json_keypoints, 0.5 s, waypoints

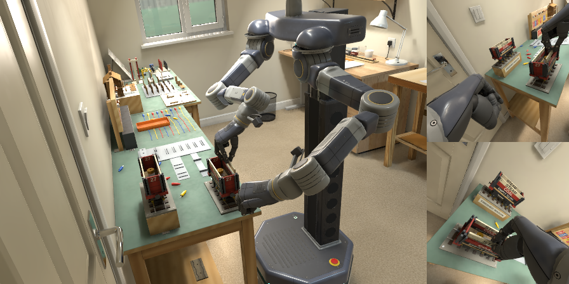R 401 181 150, 4 -5 -100, 99 -13 5, 0, tips 15 38 125, 24 51 126, 6 53 126, -11 43 56, -22 41 51. L 432 469 145, 2 -39 -92, -84 49 -23, 0, tips 21 -44 81, 17 -48 125, 6 -44 74, -10 -40 66, -22 -39 60. Base. Camera 692 1175 719, -22 -87 -43, -95 29 -11
{"right": {"points": [396.4, 187.2, 269.7, 391.3, 182.2, 149.4, 411.1, 179.7, 150.4], "thumb": [14.7, 37.8, 124.9], "index": [23.6, 50.7, 125.7], "middle": [6.3, 53.3, 126.3], "ring": [-10.5, 43.1, 56.1], "little": [-22.0, 41.4, 51.1]}, "left": {"points": [430.2, 516.0, 255.6, 423.9, 474.1, 142.8, 440.7, 464.2, 147.3], "thumb": [20.7, -44.3, 80.6], "index": [17.1, -48.0, 124.6], "middle": [5.8, -43.9, 74.2], "ring": [-10.1, -40.2, 66.2], "little": [-22.1, -39.0, 59.9]}, "base": [0.0, 0.0, 0.000]}

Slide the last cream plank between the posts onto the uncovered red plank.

{"right": {"points": [396.9, 183.0, 262.1, 391.6, 184.2, 141.8, 411.4, 181.5, 142.6], "thumb": [17.7, 54.8, 118.9], "index": [23.2, 48.7, 123.7], "middle": [5.8, 47.3, 123.5], "ring": [-10.7, 43.4, 55.9], "little": [-21.2, 40.6, 51.9]}, "left": {"points": [430.1, 515.8, 255.6, 423.9, 474.0, 142.9, 440.7, 464.1, 147.4], "thumb": [20.7, -44.4, 80.7], "index": [16.9, -48.2, 124.7], "middle": [5.8, -43.9, 74.1], "ring": [-9.5, -40.4, 65.9], "little": [-22.1, -39.1, 59.8]}, "base": [0.0, -0.2, 0.000]}
